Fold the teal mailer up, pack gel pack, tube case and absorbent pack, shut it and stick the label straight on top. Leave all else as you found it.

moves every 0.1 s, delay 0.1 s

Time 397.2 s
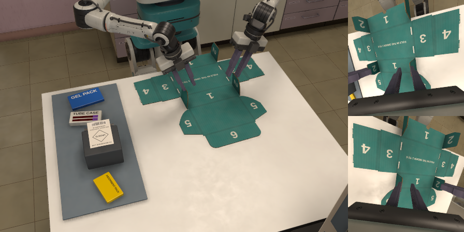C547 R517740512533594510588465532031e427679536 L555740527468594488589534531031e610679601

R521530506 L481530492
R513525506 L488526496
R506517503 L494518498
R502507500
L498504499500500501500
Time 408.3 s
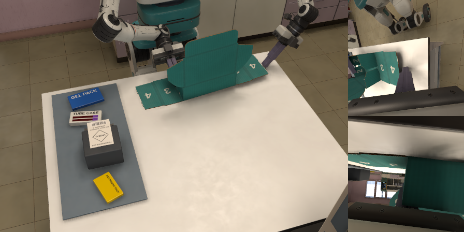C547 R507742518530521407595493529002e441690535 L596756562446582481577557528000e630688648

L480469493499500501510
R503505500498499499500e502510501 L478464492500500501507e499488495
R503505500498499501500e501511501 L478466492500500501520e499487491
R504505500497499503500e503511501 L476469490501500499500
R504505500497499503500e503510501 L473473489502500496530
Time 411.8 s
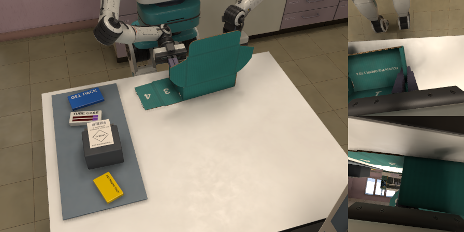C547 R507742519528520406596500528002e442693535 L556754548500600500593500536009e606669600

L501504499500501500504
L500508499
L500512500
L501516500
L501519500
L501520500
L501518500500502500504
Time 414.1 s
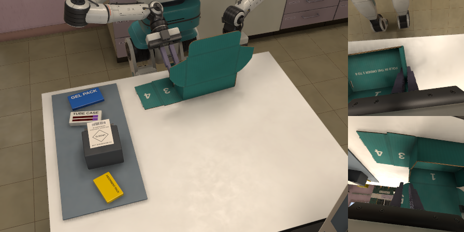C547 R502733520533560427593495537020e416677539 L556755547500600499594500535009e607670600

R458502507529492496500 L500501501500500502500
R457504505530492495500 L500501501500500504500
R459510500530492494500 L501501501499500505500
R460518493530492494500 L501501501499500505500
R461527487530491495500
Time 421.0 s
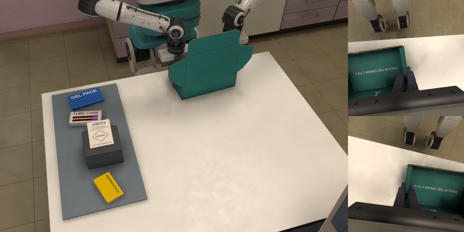C547 R503755530500600499594501535009e431667538 L556755548501600499594500535009e606669600

R494501476e498504499 L493501474
R494501475e497504499 L493501473500500500500
R494501475 L493501473
R494501475500501500500 L493501473
R494501476 L493501473
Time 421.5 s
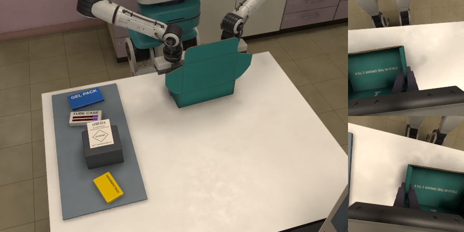C547 R499755517500600500594500534009e430668538 L553754535500600500594499534009e598671592

R494501477 L493501475500500501500
R497501486 L495501484
R499501495
hold
hold
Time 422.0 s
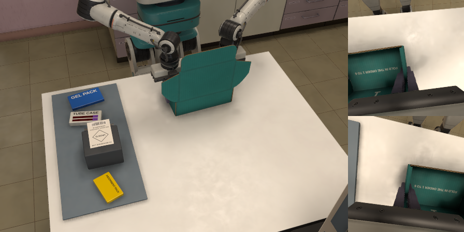C547 R497755508500600499594501533009e430670537 L550754525500600500594500533009e591674587

B500500504
B500500514
B500500528
R503501501 L501501500 B500500543
L501501501 B500500555
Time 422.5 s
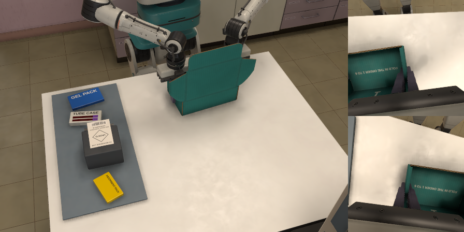C547 R505755509500600499592501539009e434670535 L557755529500600500592500539009e593674591

R503501501 L501501501 B500500564
B500500569
B500500571
B500500570
B500500565
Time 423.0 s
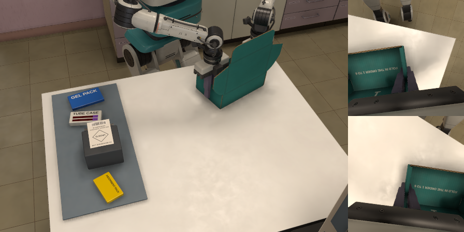C547 R538755516500600499580501561009e463670524 L584755549500600500579500561009e604674617

B500500557
B500500545
B500500532
R500501501 L499501499 B500500517
hold
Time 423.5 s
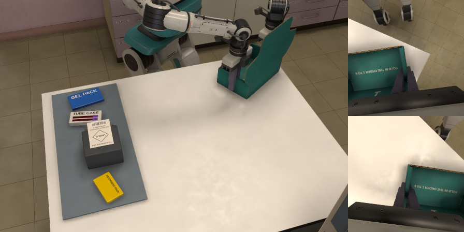C547 R560755527500600499568501574009e487670521 L600755567500600499568500574009e607674640

R499501500 L498501499501500500500
hold
R500501501501500500500
R500501501
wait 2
R500500500500500500515 L500500500500500500515
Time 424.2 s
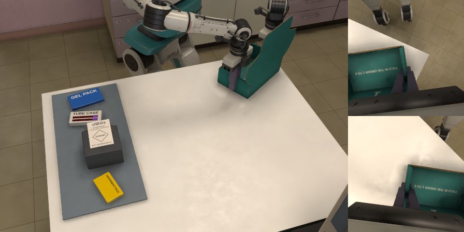C547 R560755527500600499568500574009e487670521 L599755567501600500568500574009e606674640

hold
hold
hold
hold
hold
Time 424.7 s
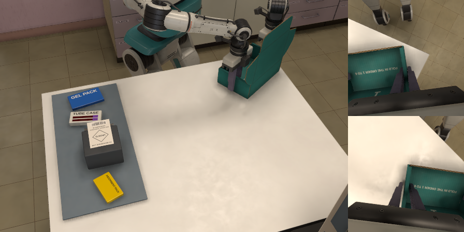C547 R560755527501600499568500574024e487670521 L599755567501600500568500574023e607674640

hold
hold
R500483500 L500483500
R500465500 L499466500
R501457502 L496458501
R502461503501500501500e500482506 L493463501500500501500
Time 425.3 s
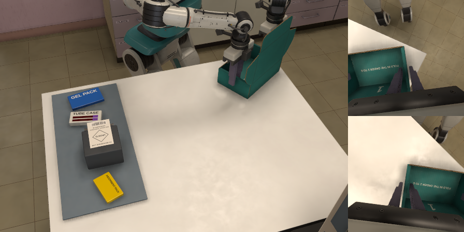C547 R560746527501600499568500574024e486667521 L599745567501600500567500574024e606670641

R502474502 L494476500
R501488501 L498490500
L499498500
hold
R500500500500500500493 L500500500500500500493
hold
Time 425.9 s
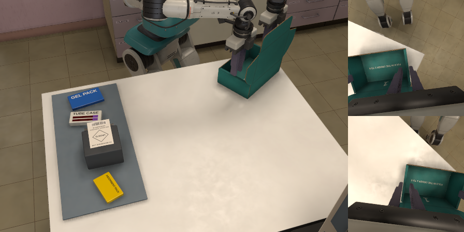C547 R561736527500600500568500574024e486662523 L597736567500600500568500574024e605666642

hold
R500501499500500500493
L500500500500500500493
R500500500500500500496
L500500500500500500497
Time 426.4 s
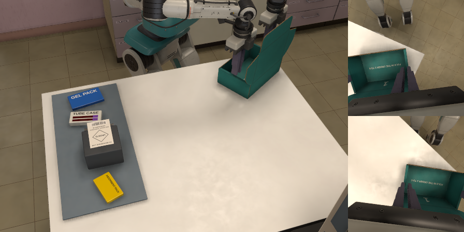C547 R561736527500600500568500574011e486662523 L597736567500600500568500574010e605666642

R500500500500500500497
L500500500500500500497
hold
R500501500 L500501500
R500506500 L500506500
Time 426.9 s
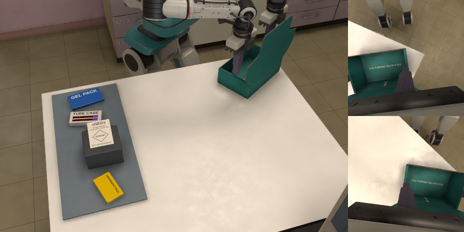C547 R561736527500600500568500574000e486662523 L597736567500600500568500574000e605666642

R500511500 L500511500
R500513500 L500513500e500502499
R500512501 L500512500
R500512500 L500512500
R499515500 L500516501
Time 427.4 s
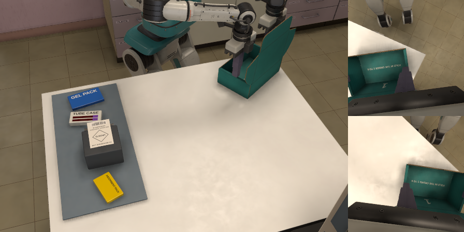C547 R561740527500600500568500574000e487664522 L597740567500600499567500574000e605667642

R499516500 L500516501
hold
hold
R498496499 L502496502
R493479497501499501519 L504476504501503501514
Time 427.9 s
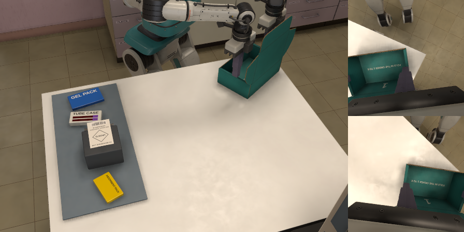C547 R561740527501600499568500574000e487664522 L597740567500600499567501574000e606667642

R471477495500493500500e469488494 L512459510497517501500
R446488495500488500538e447493488 L518454518493532502528
R435500494500486500500e436502488 L524458521492539503500
R435503493500485500525e434508492 L525461519492541502540
R435502493500484500500e434511498 L523463513492542501500
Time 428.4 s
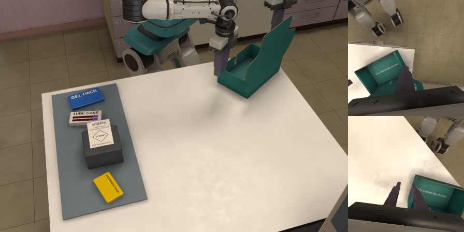C547 R542734525500600500556500583038e467662518 L605722574496600492591507541000e610662653

R433501493501484501520 L522465505492542500500
R433503493501485502500 L520472493492542499500
R434503492500485501517 L519477482492541498500e491497479
R434502492500485501500 L516481477492538497500e487495471
R433502493500485501505 L513484478492533497500e485496470
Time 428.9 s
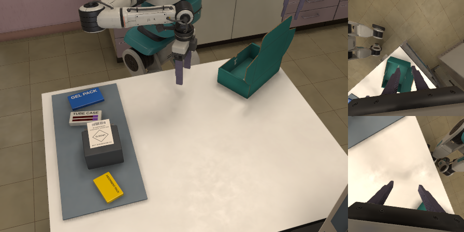C547 R506735521501600500530500595094e431673521 L617704574486598484593508464040e610661654

R434502493500485501500 L509491484495522497500
R434502493500485502500 L505496491497512498500
R434502493500485502500 L503498496498505499500
R434502493500484501500e466532543 L502499498499502499500
R433503493500484501500e468518547
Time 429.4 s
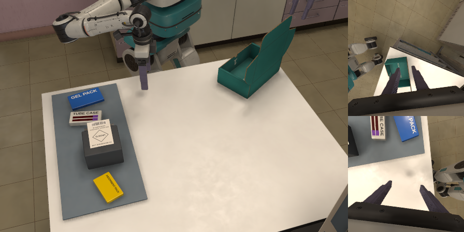C547 R471736517501600500502500600099e403695539 L621699567482597481574501433040e604660644

R432503493500485502500e469504549
R432502493500485502500e472492550
R433501492500485501500e477482548
R434503492499485501500e482473545
R437507493499486501500e486468542
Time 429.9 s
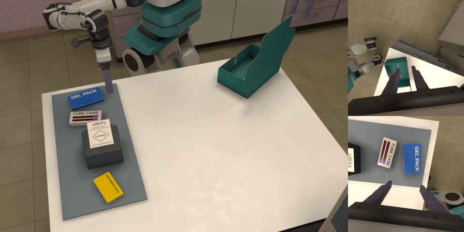C547 R435737514501600501473500596099e388696566 L621699566483597481574500432040e604660644

R453520495499490501500e493469530
R472533496499494501500e497483517
R486529498
R493516499499499501500
R497507499
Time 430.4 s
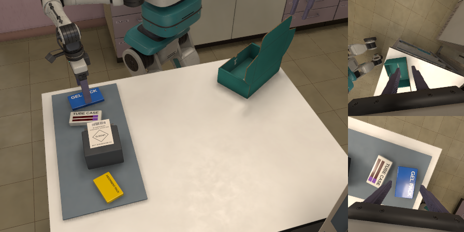C547 R414749511501600500458500591099e383686580 L621699566483597481574500433040e604660644

hold
R500501500
hold
hold
hold
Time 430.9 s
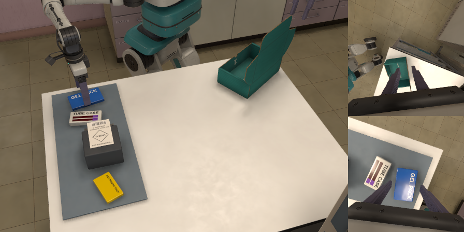C547 R414750511500600500458500591099e383686580 L621699566483597481574500432040e604660644

R502505499500499500500
R504511499
R503513500
R501512500
R500508500
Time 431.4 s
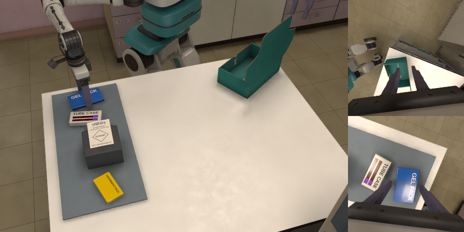C547 R415755511500600500457500590099e383686580 L621699566483597481574500432040e604660644

R500504500
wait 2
R500500500500500500460
R500500500500500500460
R500500500500500500460
hold
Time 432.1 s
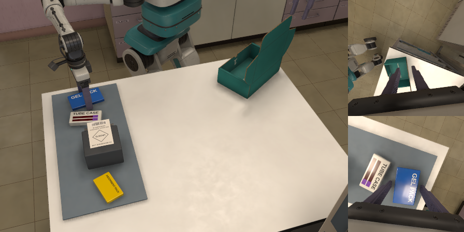C547 R415757511500600500457500590099e383686580 L621699566483597481574500433040e604660644

R500500500500500500460
R500500500500500500490
R500500500500500500493
hold
R500500500500500500490
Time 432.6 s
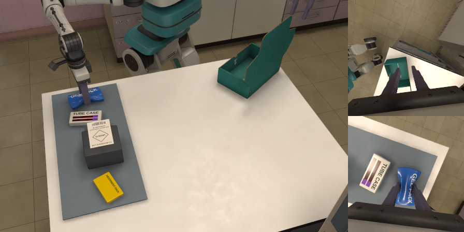C547 R415756511500600500457500590044e383686580 L621699566483597481574500433040e604660644

R500500500500500500490
R500500500500500500490
hold
hold
hold
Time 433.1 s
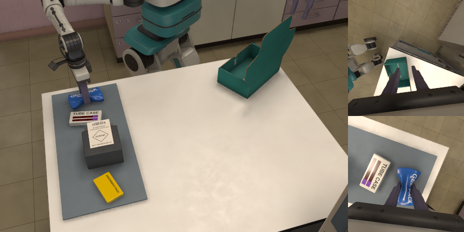C547 R415756511500600500457500590036e383686580 L621699566483597481574500433040e604660644

R500501500500500500494
hold
R500498500
R504479501
R510456503
R527457507500498500500e502495490
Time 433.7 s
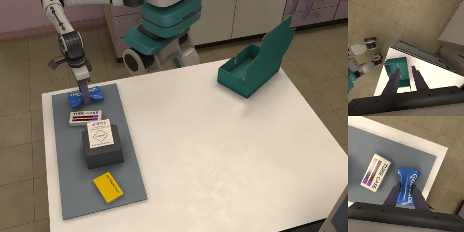C547 R415753511500600499457501590037e383685580 L621699566483597481574500433040e604660644

R537475509501497500500e503499484
R524491505
hold
hold
hold
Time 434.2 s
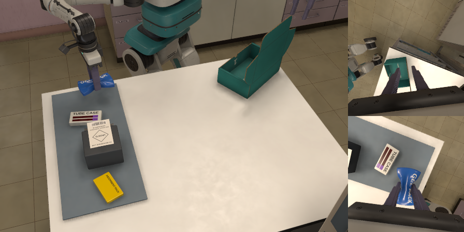C547 R426741514500600500455500589037e384684575 L621699566483597481574500433040e604660644

R505500501
R527497506500499500500
R551494511500497500500
R562494513500497500500
R563494514500497500500e517501455
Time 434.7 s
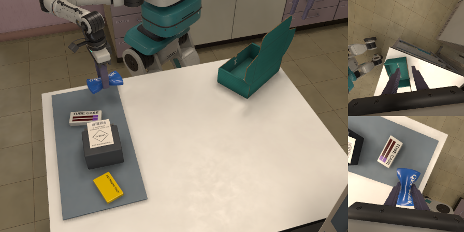C547 R438739517500600500453500588037e386683570 L621699566483597481574500432040e604660644

R563494514500497500500e524504448
R563494513500497499500e532505445
R564494513501497499500
R564493514501497499500
R563494514500497499500
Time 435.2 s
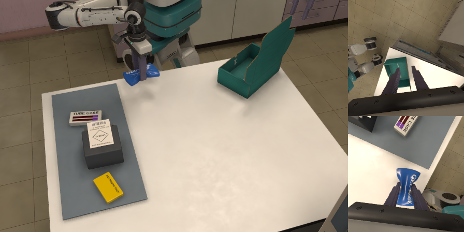C547 R472736524499600500448500585037e401685541 L621699566483597481574500433040e604660644

R563494514500497499500
R564495514500497499500
R564496514500496499500
R563498515500495500500
R563500515500494499500e569497485
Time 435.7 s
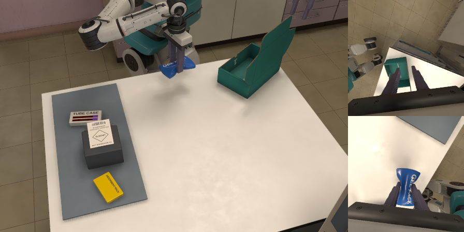C547 R506734532499600500443500582037e436687518 L621699566483597481574500433040e604660644

R564500515500494499500e564488494
R564500515500494499500e561488499
R564500515500494499500e561492505
R564500514500494499500
R563500514500494499500
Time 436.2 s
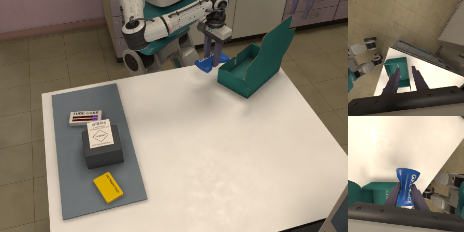C547 R541734540499600500434499575037e473684515 L621699566483597481574500433040e604660644

R562500515500494498500
R558500513499495498500
R551500511499495498500
R535500507
R519500503500498499500
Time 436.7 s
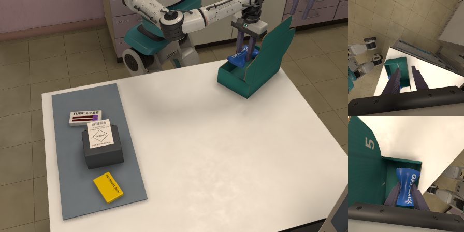C547 R573734548499600500427499569037e503682527 L621699566483597481574500433040e604660644

R508499500
R503499499
hold
hold
hold
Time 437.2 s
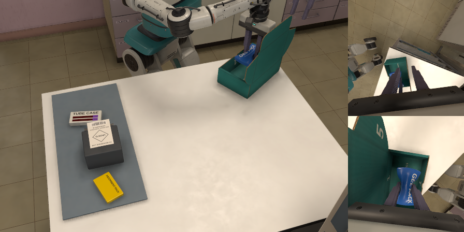C547 R578734548500600500426500567037e507682530 L621699566483597481574500432040e604660644

R500500500
hold
R499511500
R498530501
R498543501e495518496
R498547501
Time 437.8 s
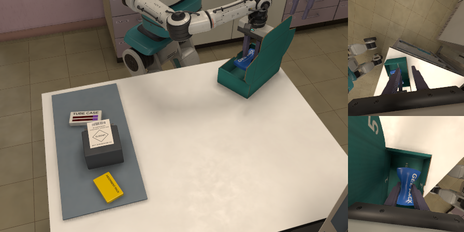C547 R577743549500600500426500567037e506685529 L621699566483597481574500432040e604660644

R499539500
R500525500
R501511500
R500504500
R500501500500500500540
